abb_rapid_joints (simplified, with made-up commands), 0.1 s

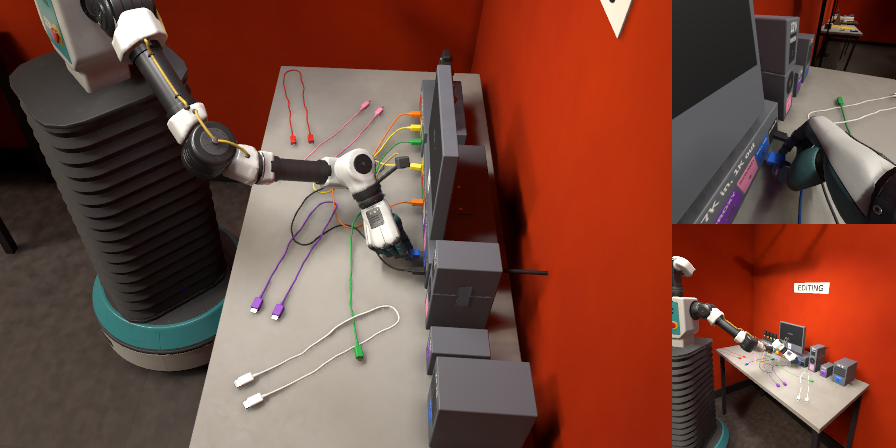R joints -6 55 67 8 -64 143, 306 -778 38, 44 -35 -83, -63 -78 0, 6, tips 15 32 125, 16 61 126, 7 45 63, -10 43 56, -22 42 51. Torso joints 366. Base. Camera -367 -1384 1089, 42 54 -73, 79 -61 0
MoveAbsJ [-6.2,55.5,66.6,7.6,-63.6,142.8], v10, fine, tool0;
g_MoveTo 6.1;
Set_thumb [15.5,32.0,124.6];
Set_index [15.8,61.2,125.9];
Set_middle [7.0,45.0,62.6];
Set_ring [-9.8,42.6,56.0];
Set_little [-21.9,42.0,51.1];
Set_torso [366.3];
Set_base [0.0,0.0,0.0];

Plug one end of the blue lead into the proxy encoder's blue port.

MoveAbsJ [-4.9,55.0,65.5,7.0,-63.3,141.8], v60, fine, tool0;
g_MoveTo 0.0;
Set_thumb [15.0,42.3,121.7];
Set_index [17.3,51.4,123.3];
Set_middle [6.9,45.0,62.5];
Set_ring [-9.9,42.7,55.7];
Set_little [-21.3,41.3,51.7];
